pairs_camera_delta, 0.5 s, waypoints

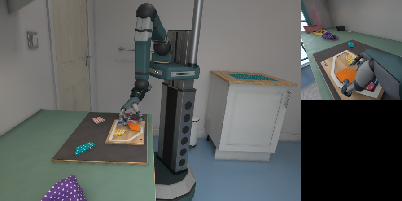R -84 108 963, 28 90 -32, -88 12 -45, 37, tips 17 12 113, 16 84 115, 6 43 66. Base. Camera 434, 5 -95 -29

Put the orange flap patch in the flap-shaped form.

position x=-170 y=-30 z=+76 rotation rx=+25.1 ry=-7.7 rz=+11.5 grip=+2 thumb thumb_x=-1 thumb_y=-1 thumb_z=+1 index index_x=+0 index_y=+0 index_z=+0 middle middle_x=+0 middle_y=+0 middle_z=+7 | base forward=+0 left=+0 turn_left=+0.0
